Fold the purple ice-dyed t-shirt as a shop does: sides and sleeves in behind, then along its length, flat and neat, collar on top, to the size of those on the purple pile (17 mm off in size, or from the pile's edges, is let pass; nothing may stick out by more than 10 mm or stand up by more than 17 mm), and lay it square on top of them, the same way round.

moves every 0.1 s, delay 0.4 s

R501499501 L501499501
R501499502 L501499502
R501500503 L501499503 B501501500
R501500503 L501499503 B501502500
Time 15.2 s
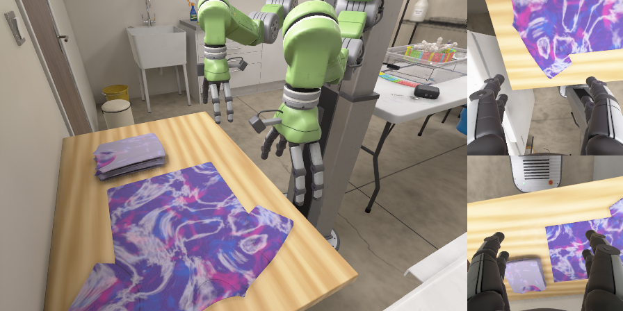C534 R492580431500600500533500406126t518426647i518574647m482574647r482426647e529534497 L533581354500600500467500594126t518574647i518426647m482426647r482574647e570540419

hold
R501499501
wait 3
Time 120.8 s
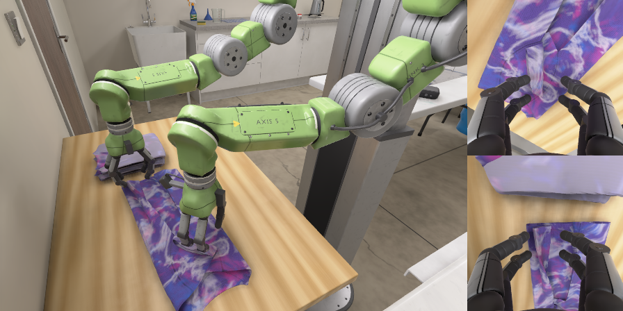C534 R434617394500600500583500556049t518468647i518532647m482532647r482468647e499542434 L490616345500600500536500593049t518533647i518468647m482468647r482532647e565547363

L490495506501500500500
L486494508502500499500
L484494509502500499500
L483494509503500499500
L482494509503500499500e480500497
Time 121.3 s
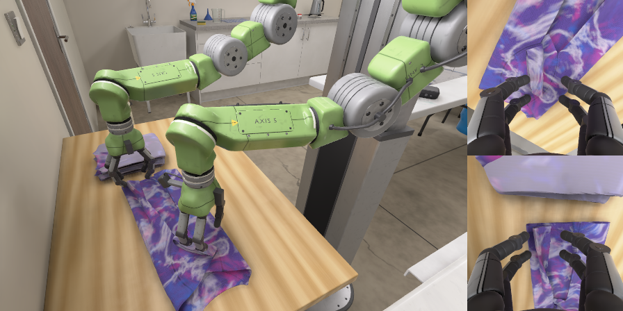C534 R434617394500600500583500556049t518467647i518533647m482533647r482468647e499542434 L489615345500600500536500593049t518533647i518468647m482468647r482532647e564547363

L482495510503500499500
L483497510503500499500
L483497509503500499500
L484499508503500499500
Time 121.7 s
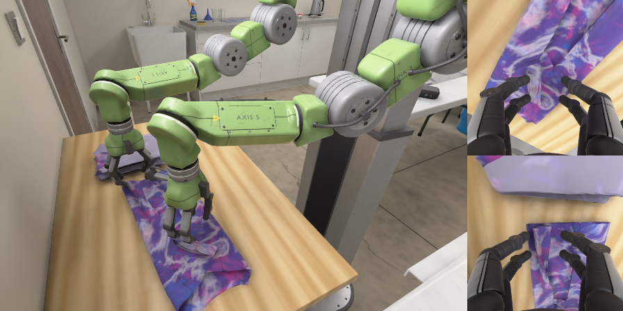C534 R434617394500600500583500556049t518467647i518533647m482533647r482468647e499542434 L482613349502600504536496593049t518533647i518468647m482468647r482532647e557546361

L485501508504500499500
L487502507504500499500
L488504506503500499500
L490505505503500500500
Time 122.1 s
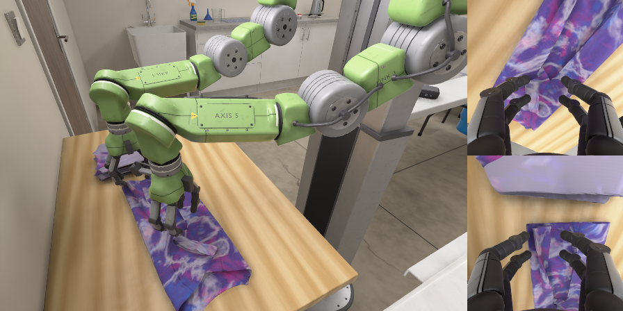C534 R434617394500600500583500556049t518467647i518533647m482533647r482468647e499543434 L474612352504600508536491593049t518533647i518468647m482468647r482532647e549545360

L492506505503500500500
L493507504503500499500
L495509503503500499500
L496509502503500499500
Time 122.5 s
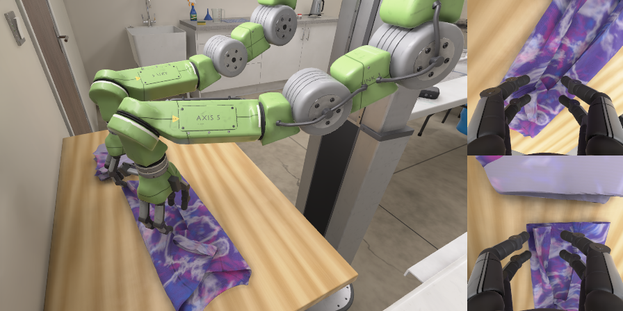C534 R434617394500600500583500556049t518467647i518533647m482533647r482468647e499543435 L468614355506599513535486592049t518533647i518468647m482468647r482532647e542544359

L498510502503500500500
L499509501502500500500
L500509500502500500500
L501508500
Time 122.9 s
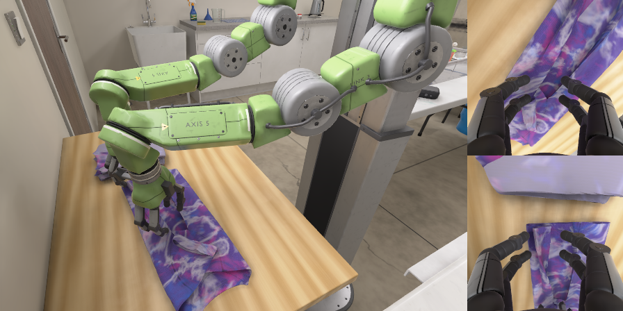C534 R434617394500600500583500556049t518467647i518533647m482533647r482468647e499543435 L465617356507598517535481592049t518533647i518468647m482468647r482532647e537544358

L505504499501500500500
L510501498
L513499497
L514499497
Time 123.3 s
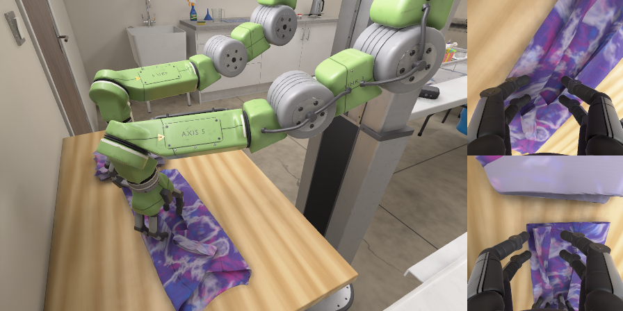C534 R434617394500600500583500556049t518467647i518533647m482533647r482468647e499543435 L464621357508598521535478591049t518533647i518468647m482468647r482532647e535545358

L514499498
L515500498
L516500498
L515499498
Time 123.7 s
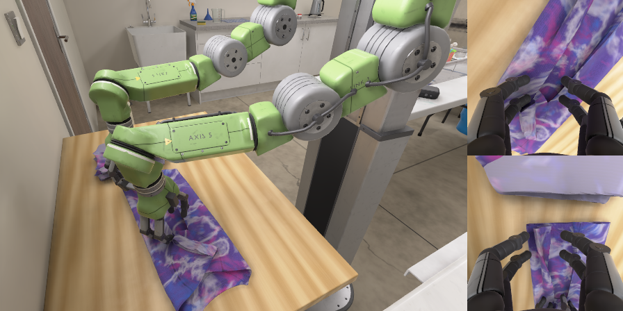C534 R434617394500600500583500556049t518467647i518533647m482533647r482468647e499543435 L468622356508597521535478591049t518533647i518468647m482468647r482532647e537546358

L515499499
L516500499
L517500499
L516500499
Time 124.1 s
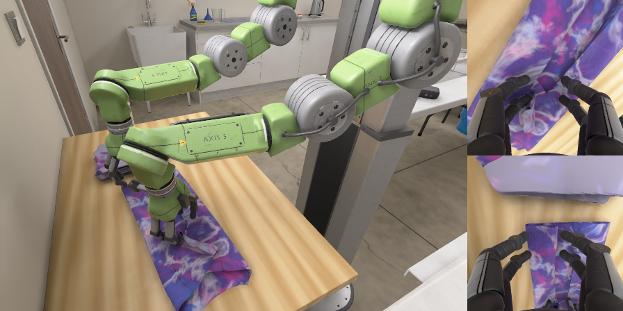C534 R434617394500600500583500556049t518467647i518533647m482533647r482468647e499543434 L474622355508597521535478591049t518533647i518468647m482468647r482532647e543547358

L516500500
L516500500
L516499500
L516499501
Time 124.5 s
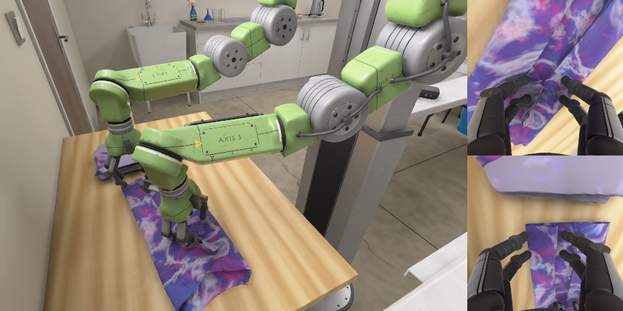C534 R434617394500600500583500556049t518467647i518533647m482533647r482468647e499543434 L481622354508597521535478591049t518533647i518468647m482468647r482532647e549547359

L516500502
L516500502
L515499502
L515500502
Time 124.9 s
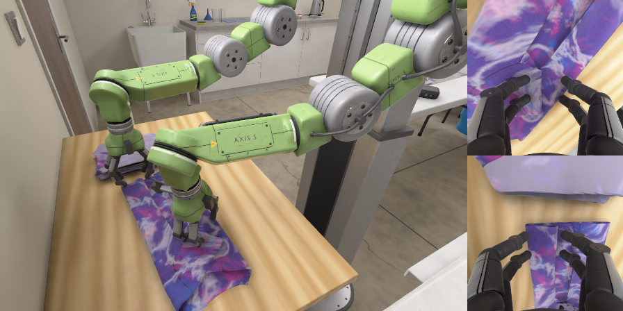C534 R434617394500600500583500556049t518467647i518533647m482533647r482468647e499543434 L487622354508597521535478591049t518533647i518468647m482468647r482532647e555547360

L513499502
L512500503
L511500504
Re499499500 L510500505e509503502
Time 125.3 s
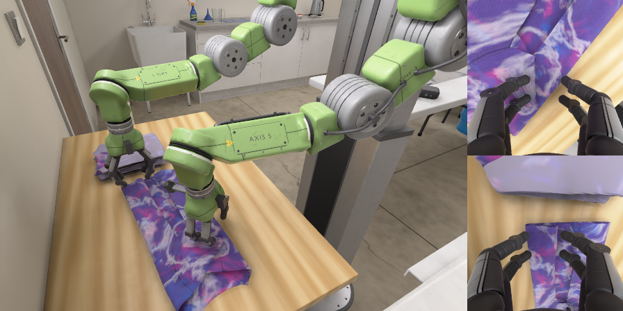C534 R434617394500600500583500556049t518467647i518533647m482533647r482468647e499543434 L493622355508597521535478591049t518533647i518468647m482468647r482532647e561547362

L508497505
L505496506
L503493505
L502491504
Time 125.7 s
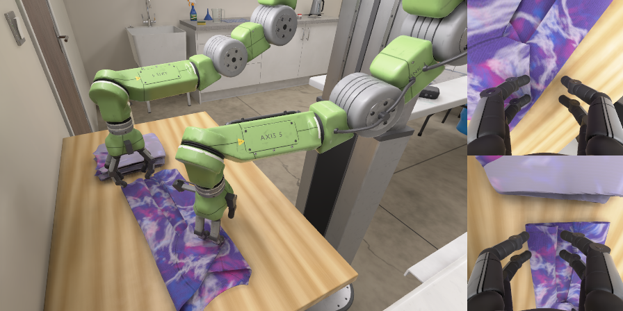C534 R434617394500600500583500556049t518467647i518533647m482533647r482468647e499543434 L498622356508597521535478591049t518533647i518468647m482467647r482532647e566547363

L502489504
L502488504
L502488503
L502488503
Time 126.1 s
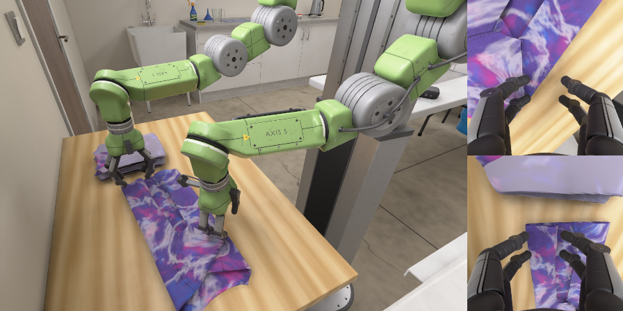C534 R434617394500600500583500556049t518467647i518533647m482533647r482468647e499543434 L499620358508597521535478591049t518533647i518468647m482467647r482532647e568547364

L501492502
hold
hold
R501500500t500498500i500502500m500502500r500498500 L500500499500505501500t500502500i500498500m500498500r500502500
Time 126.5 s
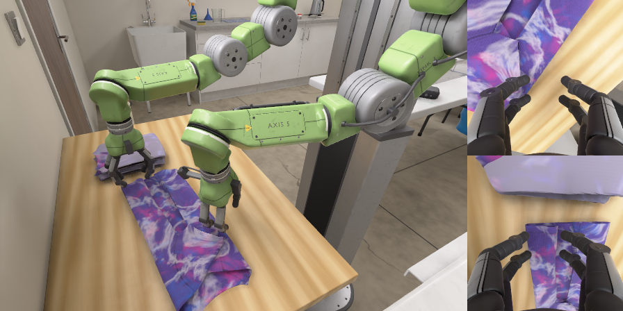C534 R434617394500600500583500556049t518467647i518533647m482533647r482468647e499543434 L500615359508597521535478591049t518533647i518468647m482467647r482532647e569545364

R502500500t500492500i500507500m500508500r500492500 L500500498500510502500t500507500i500492500m500493500r500508500
Rt500487500i500513500m500513500r500487500 L500500497500513503500t500513500i500487500m500487500r500513500
R503499500t500483500i500517500m500517500r500483500 L500500497500514503500t500516500i500483500m500483500r500517500
R503499500t500482499i500519499m500518499r500482499 L500500496500514503500t500518499i500482499m500481499r500518499
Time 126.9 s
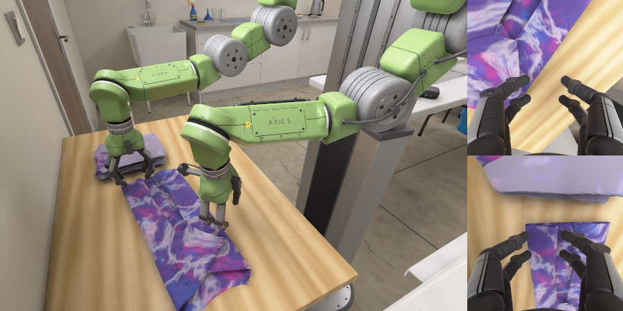C534 R434617394500600500583500556049t518467647i518533647m482533647r482468647e499543434 L500614360508597521536478591049t518533647i518468647m482467647r482532647e570545364

R503499500t500482499i500519499m500519499r500481499 L499500496501515503500t500518499i500481499m500481499r500519499
R502499500t500483499i500519499m500519499r500481499 L499500496501515504500t500519499i500481499m500481499r500519499
R503500500t500485501i500519500m500519500r500481500 L499500496500515504500t500518500i500481500m500481500r500519500
Rt500489501 L500500496500515503500t500511500
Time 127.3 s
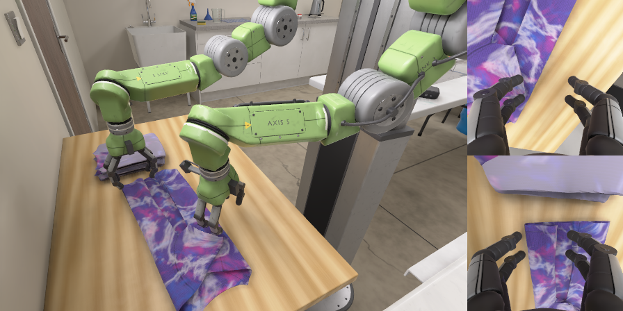C534 R435617394500600500583500556078t518452647i518546647m482546647r482454647e499543434 L499614358508598520553479582077t518547647i518454647m482454647r482546647e569545364

R503499501t500494500m500507500r500493500 L500501497500516503500t500506500i500493500m500493500r500507500
R503499501t500496499 L499501497500516503500t500502500
R504500500 L499500496500516504500
Rt500499500 L499500496500517504500
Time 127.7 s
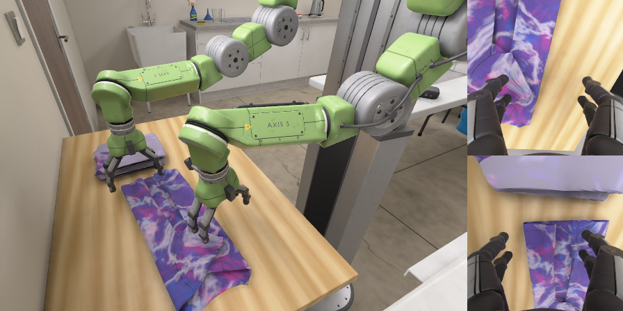C534 R435617394500600500583500556123t518431647i518570647m482570647r482430647e500543435 L499615356507598519570482569125t518571647i518430647m482430647r482570647e569546364

R503499500 L500500496500517503500
R503499500 L499500496500517503500
R504500500 L499500496500517503500
R504500500 L499500496500517503500
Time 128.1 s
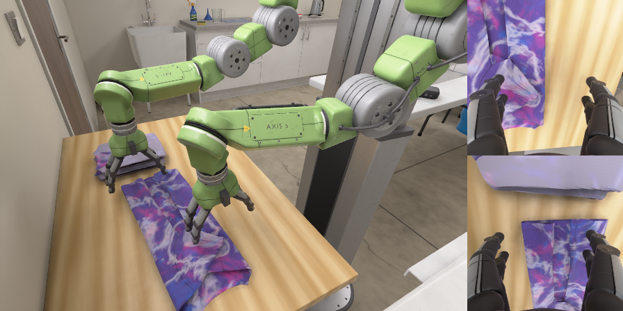C534 R436617394500600500583500556126t518426646i518574647m482574647r482426646e501544435 L498615355507598517585485550126t518574647i518426647m482426646r482574647e568548364

R504500501 L499500495500518504500
R504500501 L499500495500518504500
R504500500 L500500496500518503500
R504499500 L499500496500518503500
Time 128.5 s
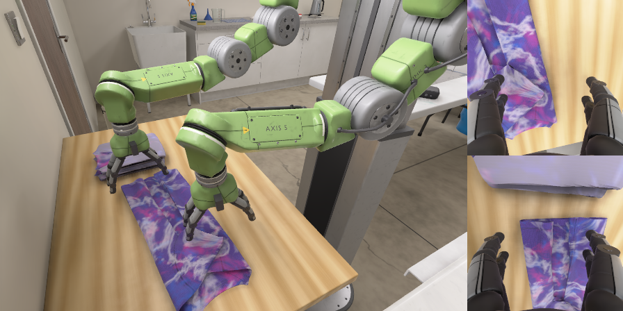C534 R437617394500600500583500556126t518426647i518574647m482574647r482426646e502544435 L498615353507598516596489528126t518574647i518426647m482426646r482574647e568549363

R503499500 L499501496500519503500
R503500500 L499501495500519503500
R504500500 L499500495500518503500
R504500500 L499500496499518503500
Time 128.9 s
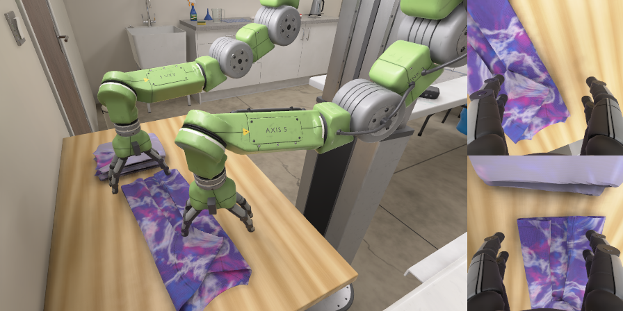C534 R439617394500600500583500556126t518426647i518574647m482574647r482426646e503544436 L497615351506599515600494502126t518574647i518426647m482426646r482574647e567550363

R504500500 L499500496499519503500
R504500500 L499500495500519503500
R504499500 L499500495500519503500
R504499500 L499500495500519503500
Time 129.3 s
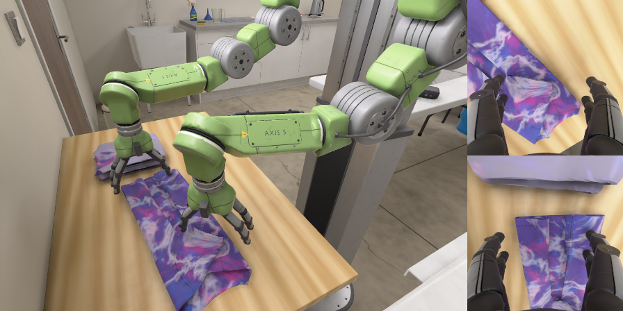C534 R440618393500600500583500556126t518426647i518574647m482574647r482426646e504545436 L496616348505599513597498475126t518574647i518426647m482426646r482574647e567551363

R504500500 L500501496499519503500
R504500501 L499500496499519502500
R504500501 L499500496499519502500
R504500500 L499500495500519502500
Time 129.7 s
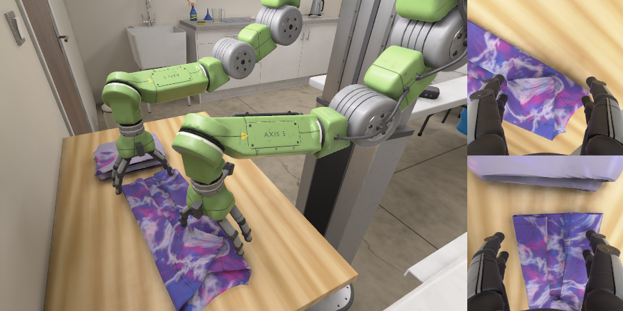C534 R441618393500600500583500556126t518426647i518574647m482574647r482426646e505545436 L495616346504599512586502449126t518574647i518426647m482426646r482574647e566553363

R504500500 L499500495500519503500
R503499500 L499500495499519503500
R503500500 L499501496499519502500
R504500500 L499501496499519502500
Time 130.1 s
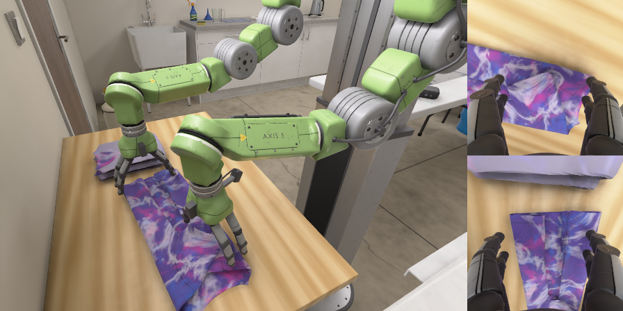C534 R443618393500600500583500556126t518426647i518574647m482574647r482426646e506545437 L495617344504599510569504428126t518574647i518426647m482426646r482574647e565554363

R504500500 L499500495499519502500
R504499500 L499500495499519502500
R504500500 L500500496499519502500
R504500500 L500500496500518501500
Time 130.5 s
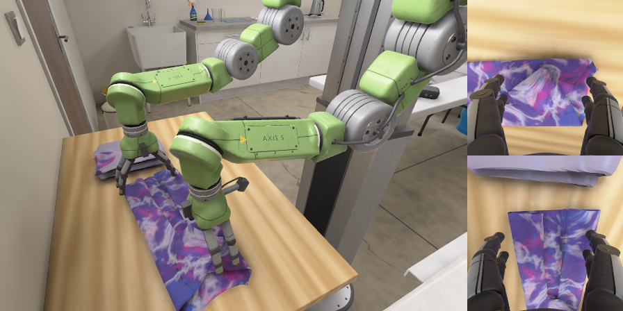C534 R444618393500600500583500556126t518426647i518574647m482574647r482426646e506546437 L494617342503600508546506411126t518574647i518426647m482426646r482574647e565555362

R504500500 L499500496500518501500
R504499500 L499500496499518502500
R504500500 L499501496499518502500
L499500495499518502500
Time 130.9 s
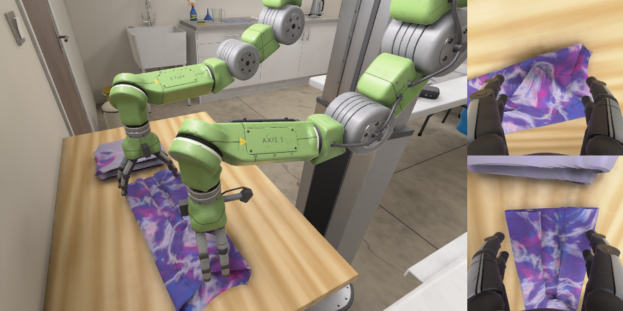C534 R445618393500600500583500556126t518426647i518574647m482574647r482426646e508546437 L493617340502600506520506402126t518574647i518426647m482426646r482574647e565556362

R504500501 L499500495499518501500
L499500496499517501500
R504500500 L500500496499517501500
L500500496499517501500
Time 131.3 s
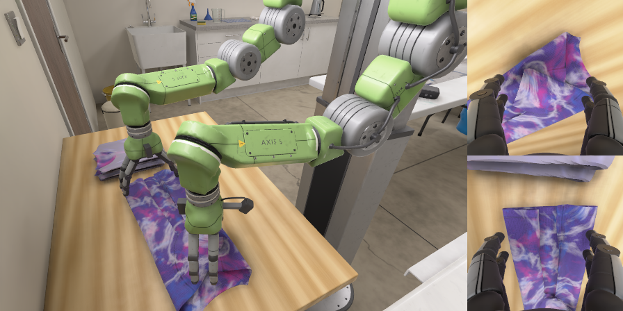C534 R446618393500600500583500556126t518426647i518574647m482574647r482426646e508546438 L493618338502600505494505400126t518574647i518426647m482426646r482574647e564557362

R503500500 L499500496499517501500
R503499501 L499500497499517501500
R503499501 L499500497499516501500
R503500500 L499500496499516501500
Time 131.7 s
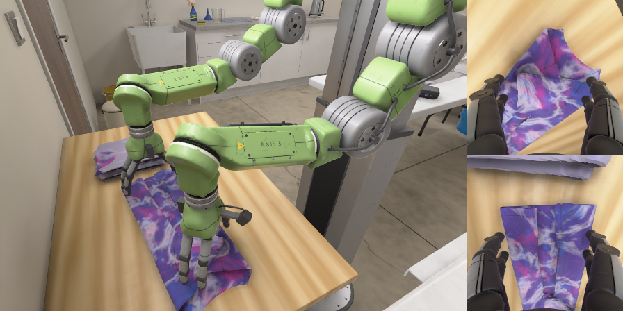C534 R447619392500600500583500556126t518426647i518574647m482574647r482426646e509547438 L492618336502600504469504405126t518574647i518426647m482426646r482574647e563558362

R503500500 L499500496499515501500
R503500500 L499500497499515501500
R503499501 L500500497499515501500
L500500497499514501500
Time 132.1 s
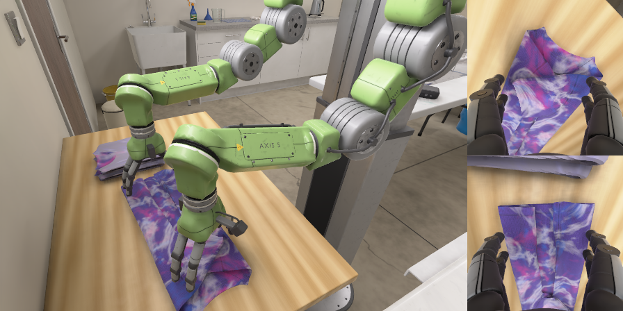C534 R448618392500600500583500556126t518426647i518574647m482574647r482426646e510547438 L491618334501600502447502415126t518574647i518426647m482426646r482574647e562559361

R502499500 L500500497499514500500
R502499500 L499500497499514500500
R502500500 L499500497499513501500
hold
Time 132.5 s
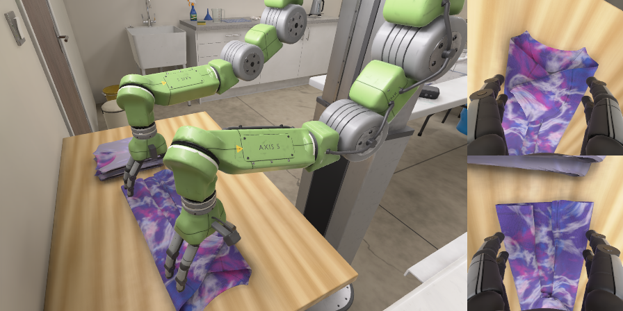C534 R449619392500600500583500556126t518426647i518574647m482574647r482426646e511547438 L491619332500600501430501429126t518574647i518426647m482426646r482574647e562559361

L501500500500503500500
hold
L501499500
hold
